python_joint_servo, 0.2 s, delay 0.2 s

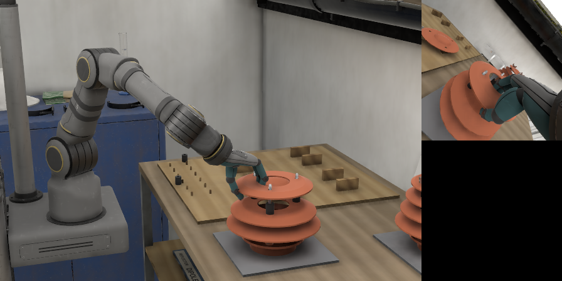R joints 56 23 -10 87 55 63 -89, 392 -367 136, 18 4 -98, 98 3 18, 22, tips 13 21 103, 20 59 105, 6 52 104. Torso joints 472. Base. Camera -35 -1578 628, 26 92 -28, 96 -28 -1
arm.servo_j([0.973, 0.398, -0.171, 1.515, 0.967, 1.092, -1.555])
arm.gripper.move(0.022)
arm.move_thumb(0.013, 0.021, 0.103)
arm.move_index(0.020, 0.059, 0.105)
arm.move_middle(0.006, 0.052, 0.104)
torso.move(0.472)
base.move(0.000, 0.000, 0.000)

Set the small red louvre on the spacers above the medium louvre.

arm.servo_j([0.977, 0.418, -0.162, 1.562, 0.989, 1.046, -1.616])
arm.gripper.move(0.008)
arm.move_thumb(0.015, 0.038, 0.099)
arm.move_index(0.019, 0.049, 0.102)
arm.move_middle(0.005, 0.046, 0.102)
